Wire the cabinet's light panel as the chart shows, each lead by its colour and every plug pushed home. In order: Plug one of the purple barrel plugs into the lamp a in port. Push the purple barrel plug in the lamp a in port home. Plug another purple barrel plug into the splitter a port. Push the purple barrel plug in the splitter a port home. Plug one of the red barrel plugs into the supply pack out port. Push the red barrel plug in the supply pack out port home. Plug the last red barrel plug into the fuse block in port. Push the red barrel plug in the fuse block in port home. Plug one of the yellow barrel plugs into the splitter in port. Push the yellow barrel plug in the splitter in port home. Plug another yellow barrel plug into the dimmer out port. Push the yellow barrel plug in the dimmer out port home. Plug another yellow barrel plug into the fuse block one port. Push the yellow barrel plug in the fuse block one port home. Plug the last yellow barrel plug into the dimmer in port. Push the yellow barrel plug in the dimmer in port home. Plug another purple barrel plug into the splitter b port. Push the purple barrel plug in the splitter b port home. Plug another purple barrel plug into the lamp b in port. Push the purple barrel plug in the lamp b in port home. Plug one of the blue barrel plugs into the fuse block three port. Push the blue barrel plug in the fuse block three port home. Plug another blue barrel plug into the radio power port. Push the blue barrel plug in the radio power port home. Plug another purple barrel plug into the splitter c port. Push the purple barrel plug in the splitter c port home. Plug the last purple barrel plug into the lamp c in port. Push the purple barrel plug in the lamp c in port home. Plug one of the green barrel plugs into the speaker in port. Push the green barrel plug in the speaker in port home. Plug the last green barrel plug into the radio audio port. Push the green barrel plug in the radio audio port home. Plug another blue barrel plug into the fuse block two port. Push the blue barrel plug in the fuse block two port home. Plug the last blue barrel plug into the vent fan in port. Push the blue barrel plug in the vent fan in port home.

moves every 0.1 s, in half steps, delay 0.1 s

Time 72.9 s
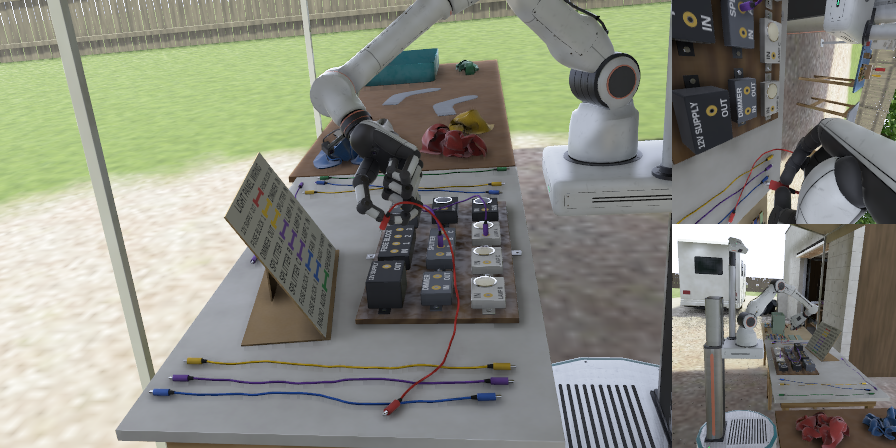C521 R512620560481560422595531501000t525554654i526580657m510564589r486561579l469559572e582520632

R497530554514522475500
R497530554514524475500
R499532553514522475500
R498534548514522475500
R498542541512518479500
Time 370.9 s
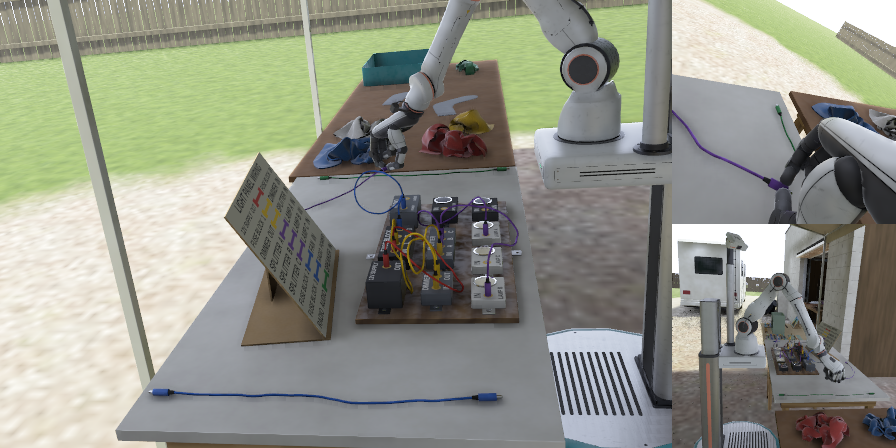C521 R525661766491599490434502575000t524552654i526579656m509564589r486560580l469560572e605512721

R533536478503496498500
R522538486
R513534491
R506522495
R503512498
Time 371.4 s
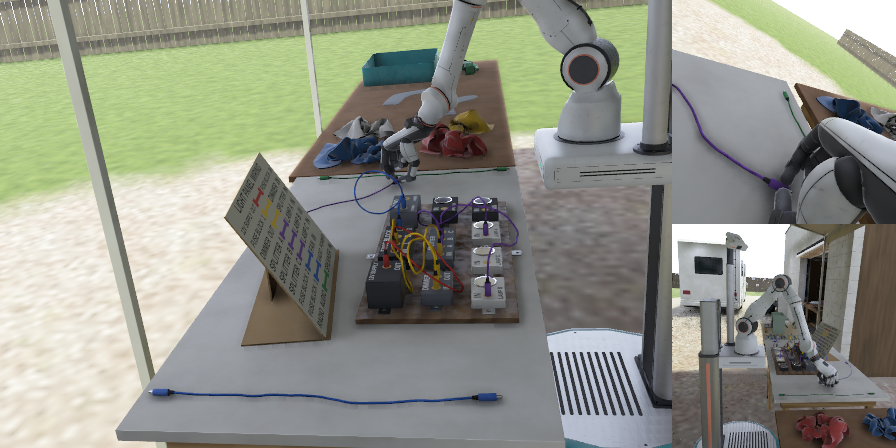C521 R532670762492599492432501574000t524552654i526579656m509564589r486560580l469560572e602514722

hold
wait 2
Rt501504498i501496498
Rt500499500i500500501
Ri500501500
Rt500498500i500502500
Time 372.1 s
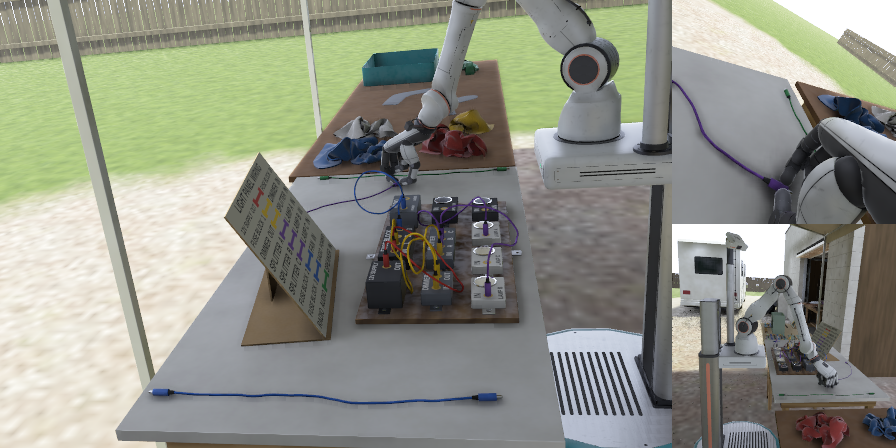C521 R532671762492599492432501574000t524552654i526579657m509564589r486560580l469560572e601515723

Rt500498500i500502499
Rt500497500i499503499
Rt500493500i499508500m500498507r500497504l500500503
Rt500495500m500499508r500497509l501497507
Rm499499508r500497509l502495506
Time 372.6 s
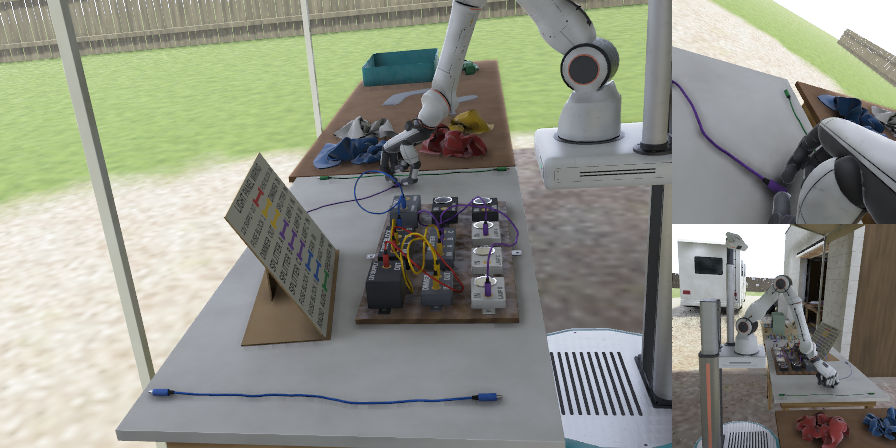C521 R532671762492599492432501574007t524546654i525586656m509563592r486559582l469560574e601515723

Rm499500509r500499504l501497507
Rm499499508r500500503l500500504
Rm500500503r500500503l500501504
Rm500500503l500500503
Rr500500503
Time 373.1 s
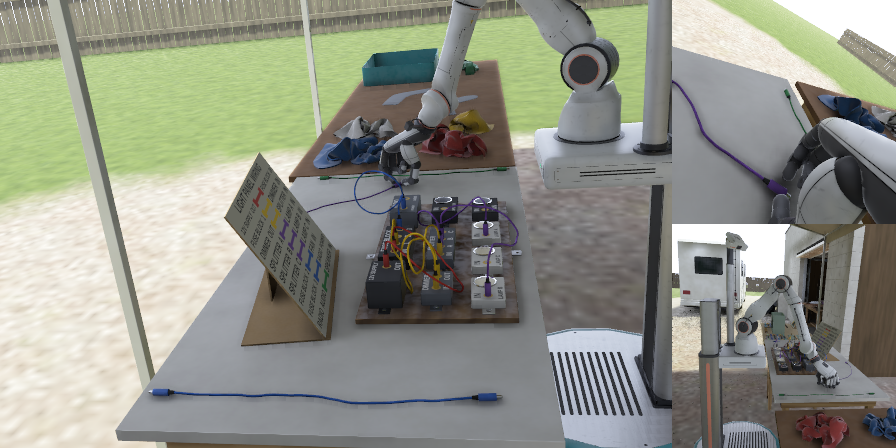C521 R532671762492599492432501574010t524544654i525589657m509562603r486557591l469556583e601515723

Rr500500503l501499501
hold
Rm500500501
R503494500
R503486500
R502472499
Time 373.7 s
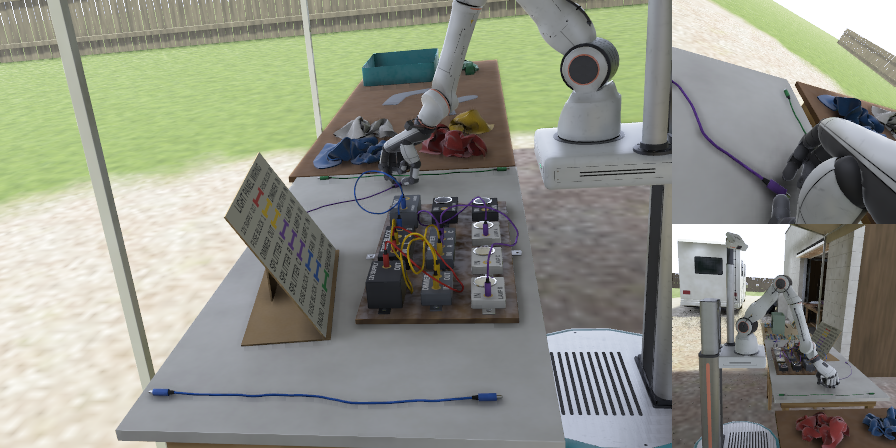C521 R532670762492599492432501574010t524544654i525589657m509562605r486557594l470555585e601515723

R502456499501500502500
R503442500502500503500
R503434500504500505500
R502426499506500508500
R502416496508500511500
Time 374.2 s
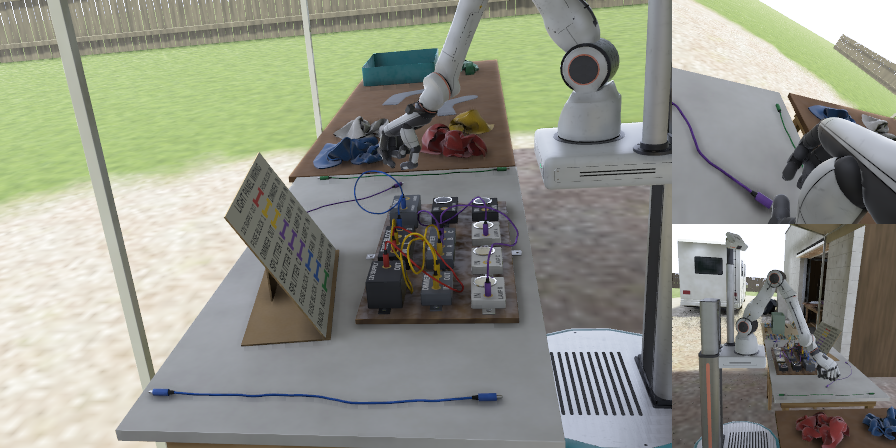C521 R532657762489599495433496574010t524544654i525589657m509562605r486557594l470555585e609508717

R503410498509500516500
R503408498510500517500
R503408498510500517500
R503416498509500516500
R502430499507500512500
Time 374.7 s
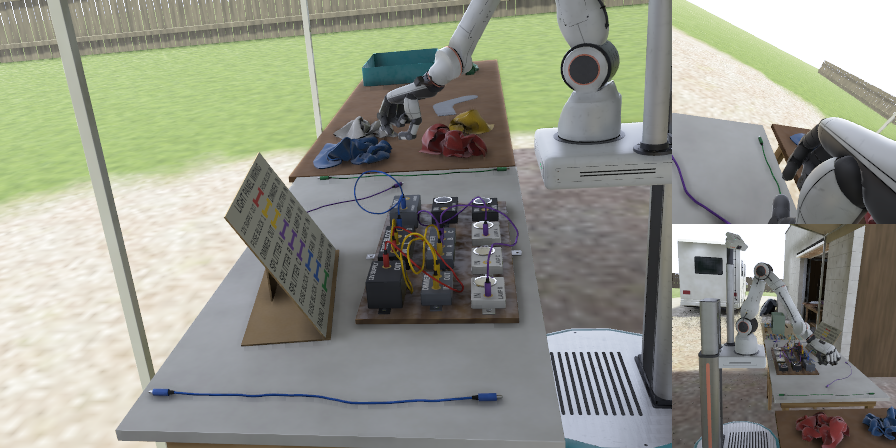C521 R532632762474596505435479573010t524544654i525589657m509562605r486557594l470555585e627498706

R502450499504498509500
R500472497502498506500
hold
R500498500
hold
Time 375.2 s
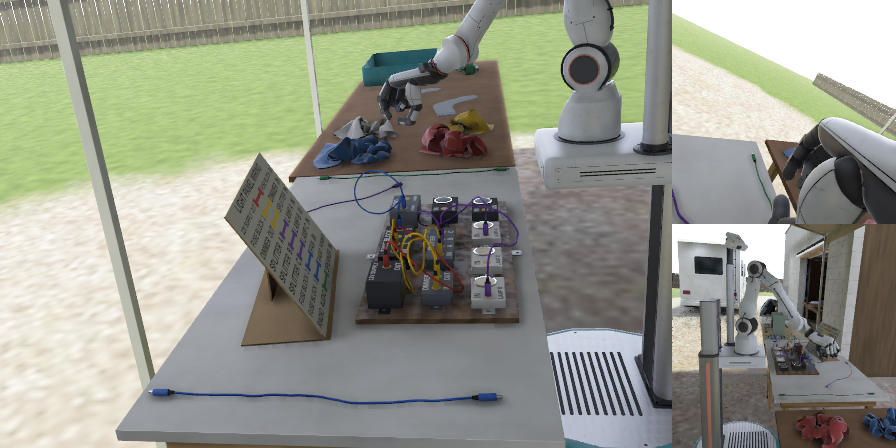C521 R532623762468594507436473572010t524544654i525589657m509562605r486557594l470555585e636496701

hold
hold
hold
R501498502
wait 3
B500504500
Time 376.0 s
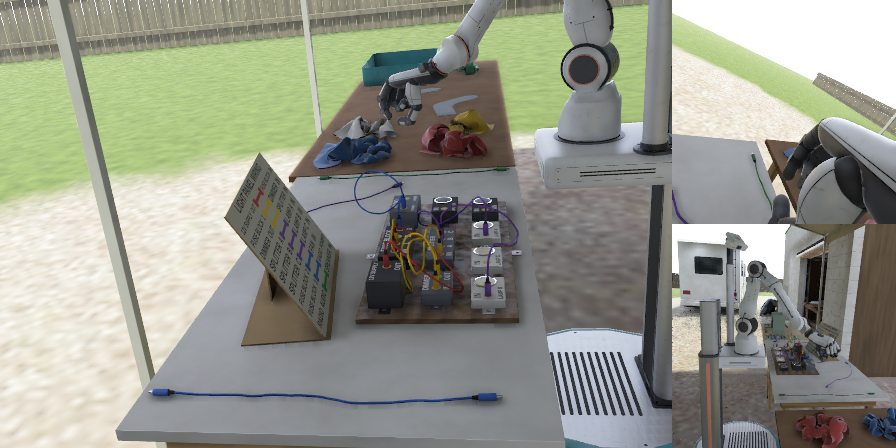C521 R532623762468594507436473572010t524544654i525589657m509562605r486557594l470555585e636496701

B500516500
B501531500
R500498493 B501543500
B501552500
B501556500
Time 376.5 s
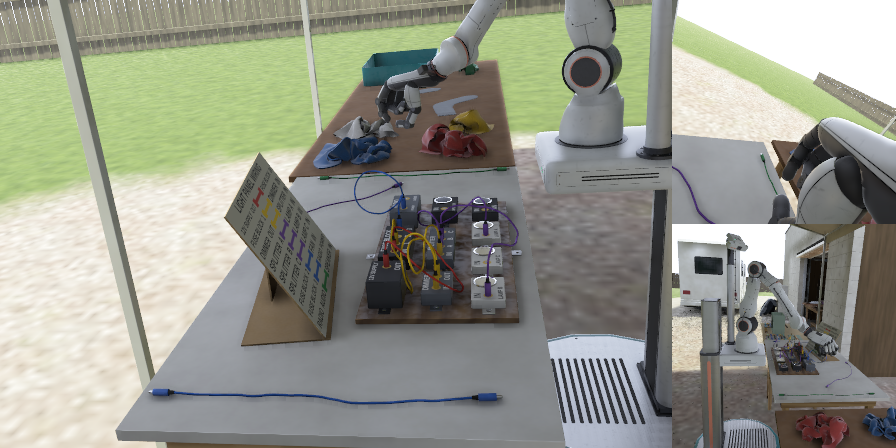C521 R529623751468594507436473572010t524544654i525589657m509562605r486557594l470555585e633496689

B501557500
B501553500
B501543501
B501529501
R502500506500500500500 B500515500
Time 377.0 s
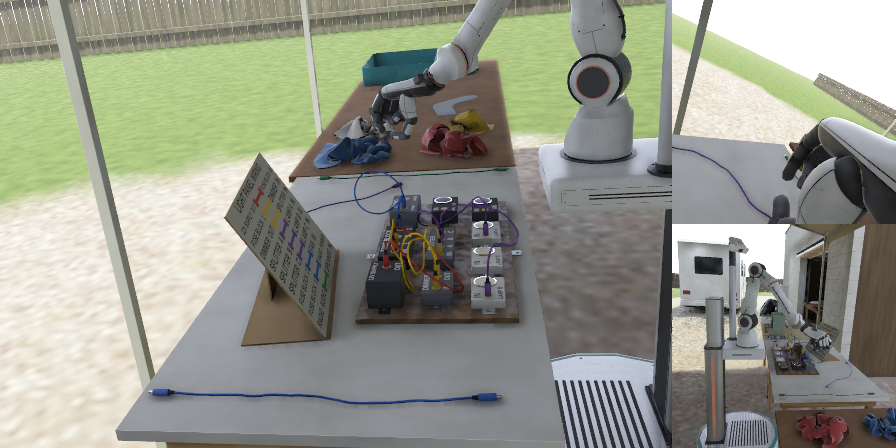C521 R524623722468594508436473572010t524544654i525589657m509562605r486557594l470555585e628496662

hold
hold
hold
hold
hold
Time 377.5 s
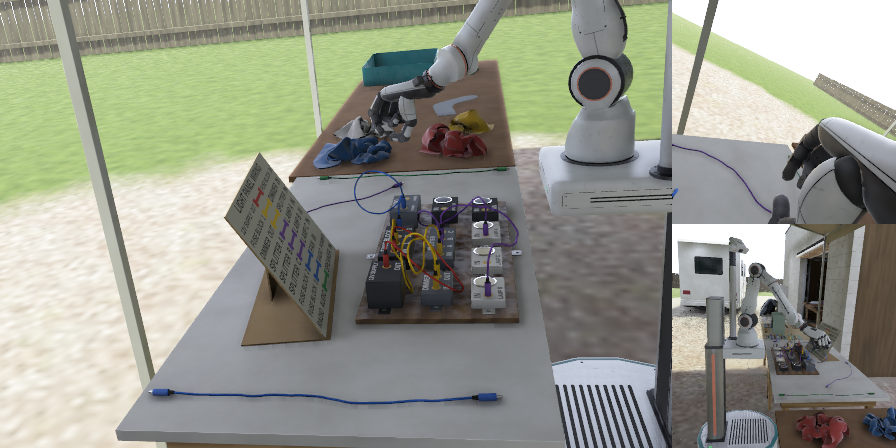C521 R523623719468594508436473572010t524544654i525589657m509562605r486557594l470555585e627496658

hold
R488498494500498497500
R471498487499494496500
R451500477495490494500
R432500468490488493500
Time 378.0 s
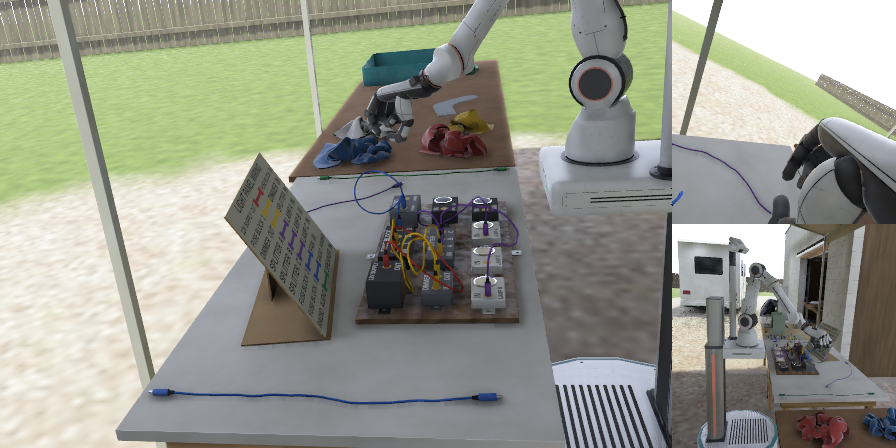C521 R521623718469595507435473571010t524544654i525589657m509562605r486557594l470555585e626496658

R423498462484490495500
R422498461476494495500
R425498461474496494500
R423498459472498496500
R419498457471496494500
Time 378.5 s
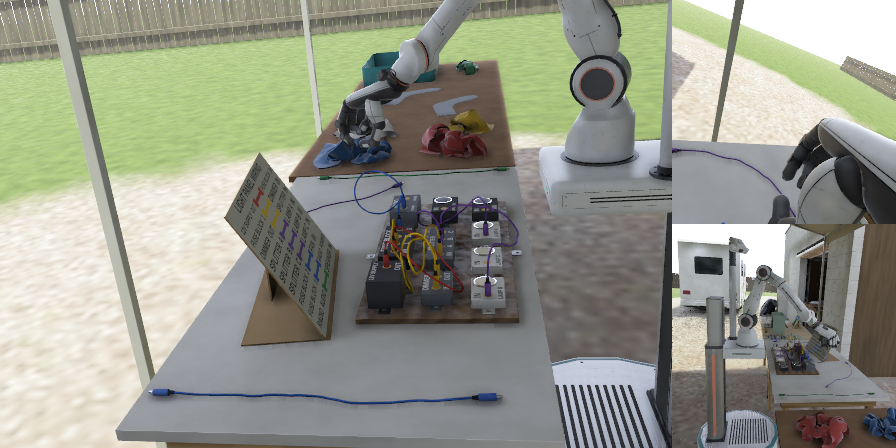C521 R500624708476596488427490568010t524544654i525589657m509562605r486557594l470555585e614500663

R417498457472494496500
R413500455478488497500
R415506455483482500500
R422510458490478503500
R426512460492478506500
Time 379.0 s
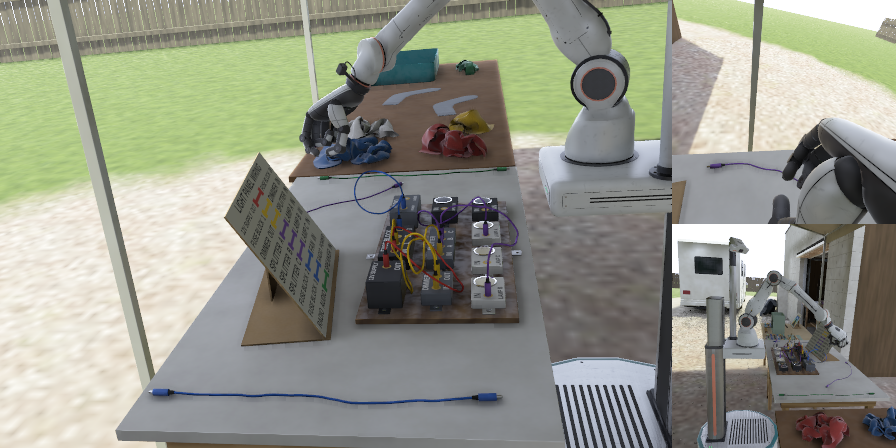C521 R478625695484592465421509561010t524544654i525589657m509562605r486557594l470555585e597508668

R430516462494478509500
R435522466497476510500
R439530468497476510500
R440536469495478511500
R448544473494480509500
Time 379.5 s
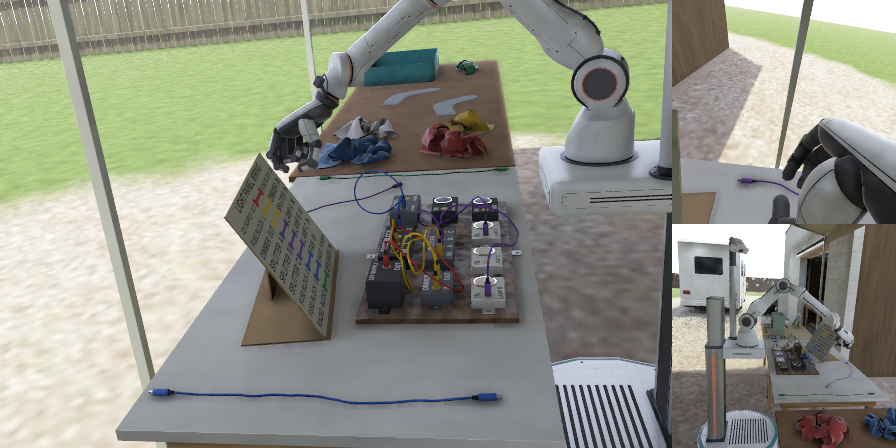C521 R459631685489590458409508540010t524544654i525589657m509562605r486557594l470555585e582520672

R453550477495480511500
R463560483494482512500
R473566487493486510500
R485570493494490509500
R493566498498494507500
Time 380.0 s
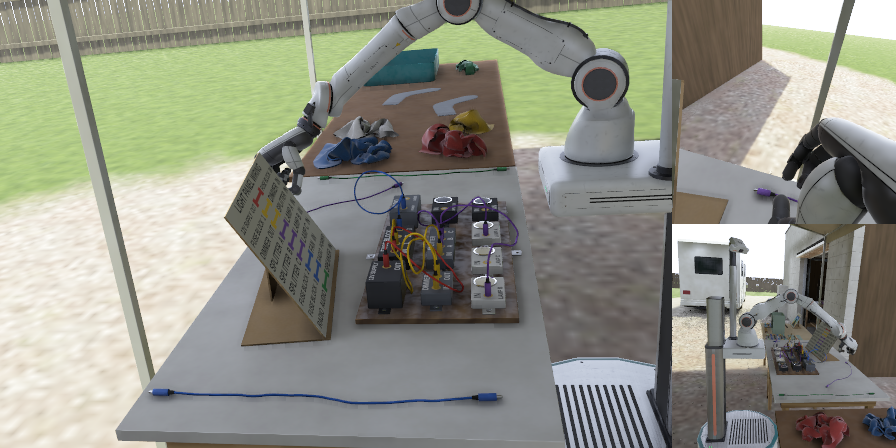C521 R448646678492588452403503522010t524544654i525589657m509562605r486557594l470555585e569537676

R498552501498498504500
R501536502
R501516502
hold
hold
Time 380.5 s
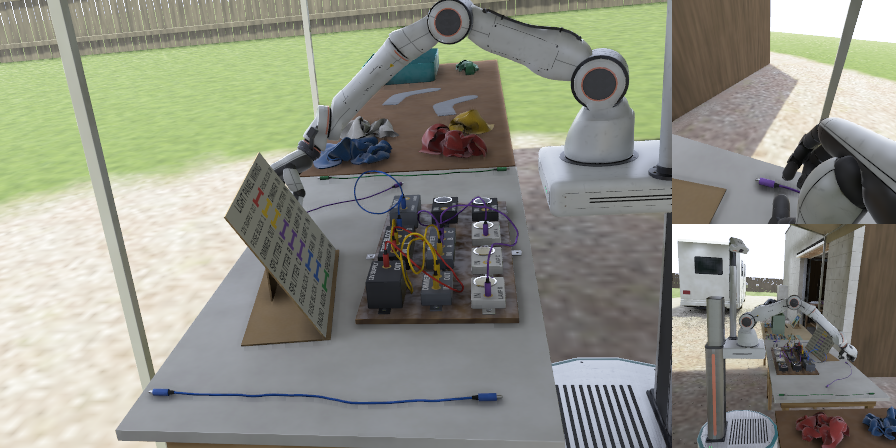C521 R446658678491587451402500519010t524544654i525589657m509562605r486557594l470555585e565546678

hold
R491514491500498500500
R481528484500494500500
R477534479500494500500
R477530482500494503500
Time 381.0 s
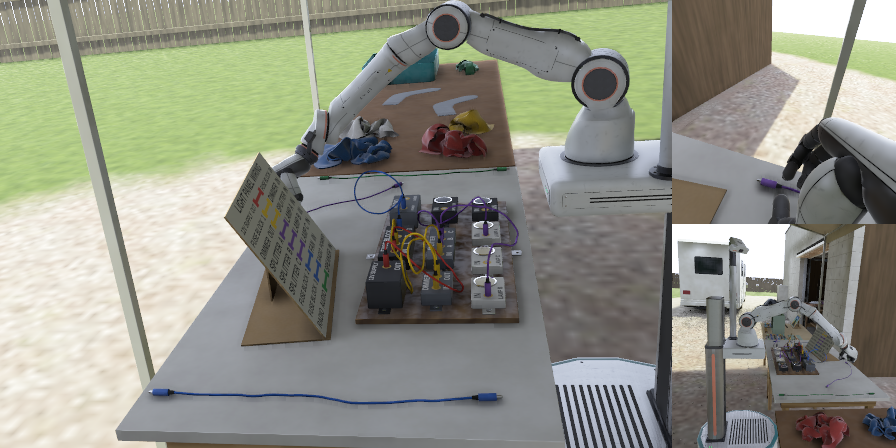C521 R444662676492587450401501517010t524544654i525589657m509562605r486557594l470555585e563550678

R477528482500494503500
R477528482500494503500
R485522489
R495514496
R498508501
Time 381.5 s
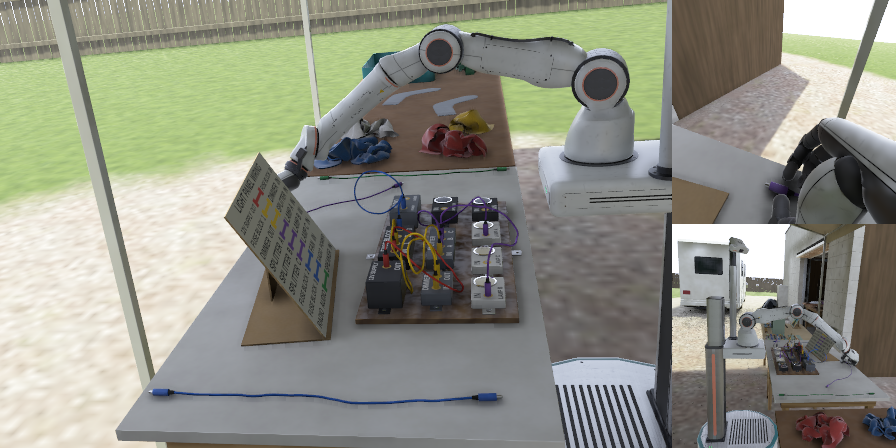C521 R438670671494586450401500511010t524544654i525589657m509562605r486557594l470555585e558562677

R498508501
R501506502
hold
hold
Rt500502501i500497500
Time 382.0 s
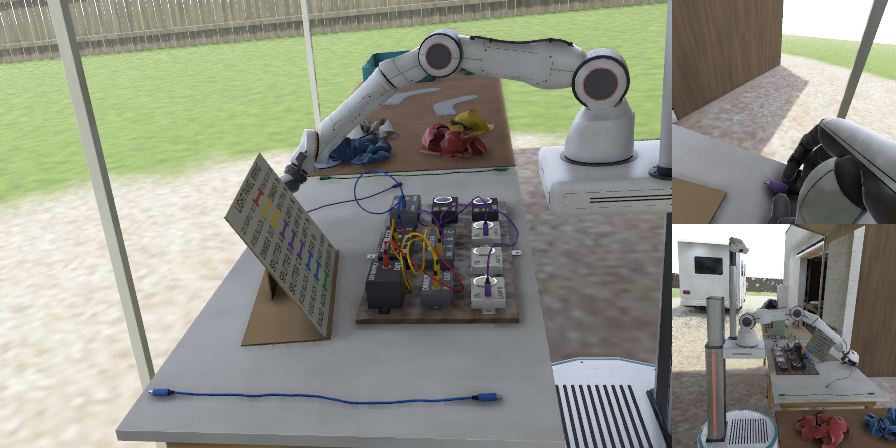C521 R437672672493586450401499512010t525544654i525589657m509562605r486557594l470555585e558564677

Rt500504501i500495500
hold
Rt499504500i500495500
Rt499503500i500495500
Ri501495500
Rt500503500i501495500
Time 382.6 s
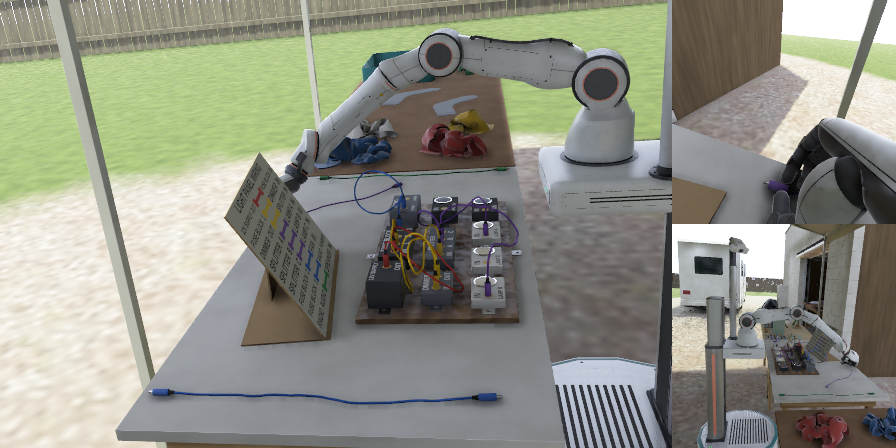C521 R437672672493586450401499512002t525549655i525583657m509562605r486557594l470555585e558564677

Rt500503500i501494500
Rt499504500i500494500
Rt499501499i500498498
Rt500505497i501495496m500500497r500501497l500501497
Rt501509495i502492494m500499495r500500496l501500496
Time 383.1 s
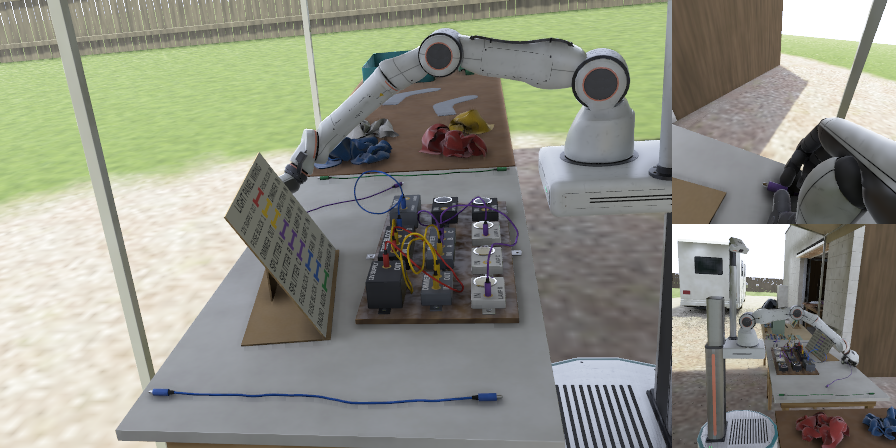C521 R437672672493586450401499512000t525551655i526578658m509562605r486557594l470555585e558564677

Ri502491495r500500496l501501496
Rt500510496i501491495m500500495r500500496l501501496
Ri501491496m500500495r500500496
Rr500500496l500501497
Rt501510496m500500496r500501496l500501497
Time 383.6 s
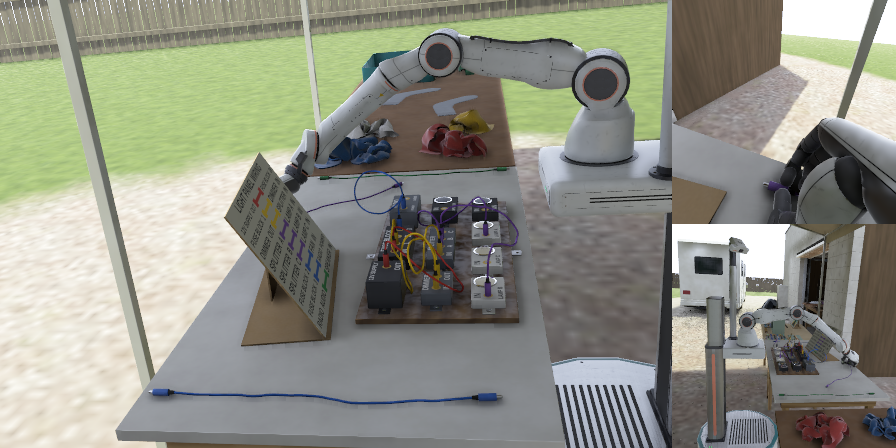C521 R437672672493586450401499512000t525551654i526577656m509561598r486557588l470557579e558564677

R503496500m500500496r500501496l500501497
R503492500
R500486500500500500500t501508496i502492496m500501496r499501496l500501497
R500478500t500505498i501495498l500501497
R502472503t500504498i500496498m500501497r499501497
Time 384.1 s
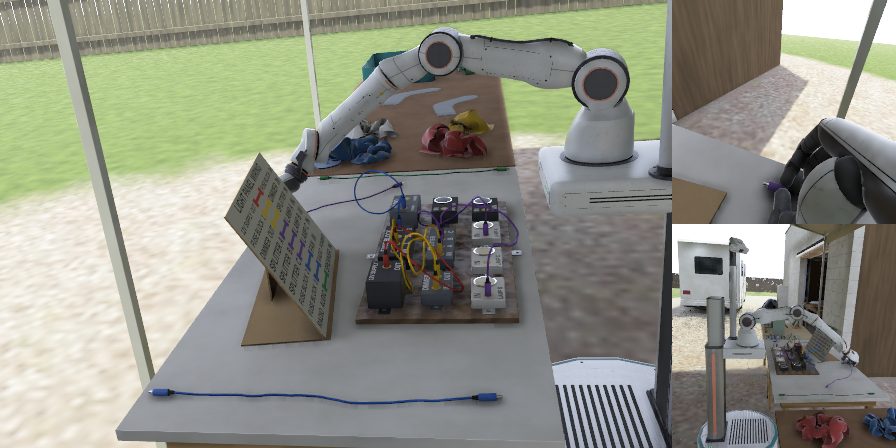C521 R437671672494586450401499512000t525552654i526577656m509561593r487558583l470558575e558563677

R503470508i500496498m500502498r500502499l500501499
R504474509r500502499
R503478508r500502499
R502484506r499502499
hold
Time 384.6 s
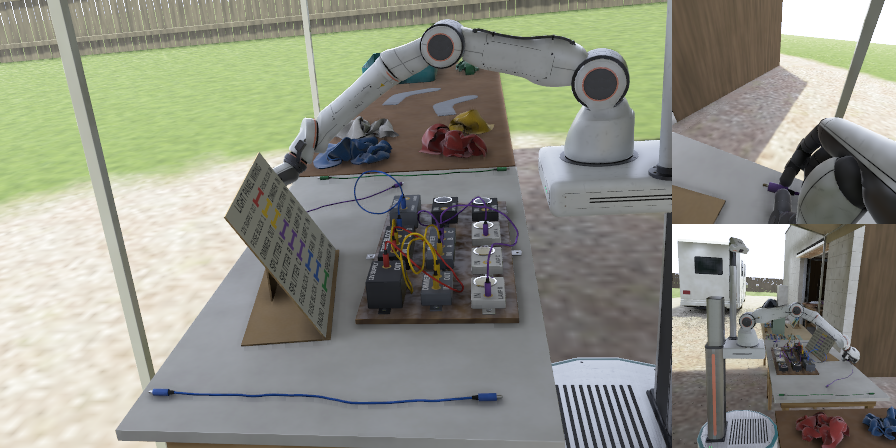C521 R438664673493586450401499512000t524551654i526578657m509564589r486560580l469560572e560559678

R502498499
hold
hold
hold
R508490504496504498500
R513478508491508494500
